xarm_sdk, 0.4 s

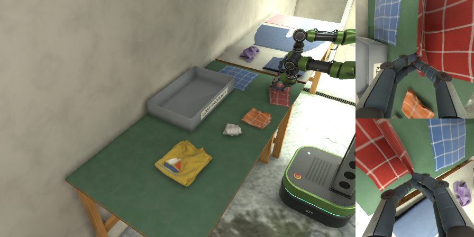R 463 -67 110, 49 10 -86, 86 -19 47, 0, tips 0 -2 145, 12 3 146, -12 5 147. L 431 139 95, 62 -18 -76, -78 -14 -61, 0, tips 0 8 146, 12 -5 147, -12 -4 147. Base. Camera 31 1598 1004, 48 -61 -62, -80 -59 -4
right.set_servo_cartesian([463.0, -67.0, 110.1, 151.4, -10.1, 83.3])
right.set_gripper_position(0)
right.move_thumb(0.0, -1.9, 145.1)
right.move_index(11.5, 3.0, 146.1)
right.move_middle(-11.5, 4.6, 147.4)
left.set_servo_cartesian([430.9, 138.8, 94.6, -141.3, -13.1, -90.4])
left.set_gripper_position(0)
left.move_thumb(0.0, 7.6, 145.8)
left.move_index(11.5, -4.7, 147.1)
left.move_middle(-11.5, -3.8, 146.9)
base.move(0.0, 0.0, 0.0)

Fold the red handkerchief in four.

right.set_servo_cartesian([430.6, -72.6, 87.9, 146.1, -10.0, 87.2])
right.move_thumb(0.0, 14.4, 135.7)
right.move_index(11.5, -8.8, 140.0)
right.move_middle(-11.5, -10.6, 139.8)
left.set_servo_cartesian([400.4, 134.1, 78.0, -137.7, -13.9, -92.7])
left.move_thumb(0.0, -6.9, 138.8)
left.move_index(11.5, 7.6, 141.6)
left.move_middle(-11.5, 7.7, 141.6)
base.move(0.0, -0.2, 0.0)
